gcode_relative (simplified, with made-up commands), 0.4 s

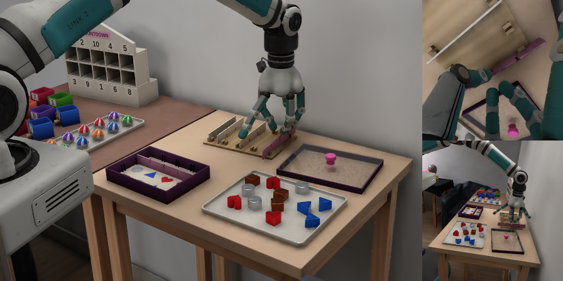R 717 -208 56, 0 0 -100, -9 -100 0, 16, tips 0 -16 147, 110 -36 132, 10 13 146, -9 13 147, -112 -36 129. Camera -480 -670 613, 80 43 -42, 46 -89 -4

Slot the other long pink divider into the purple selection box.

G91 G1 X0.5 Y0.0 Z-22.1 A0.0 B0.0 C0.0 S15.8
M100 (index) -0.8 0.1 1.8
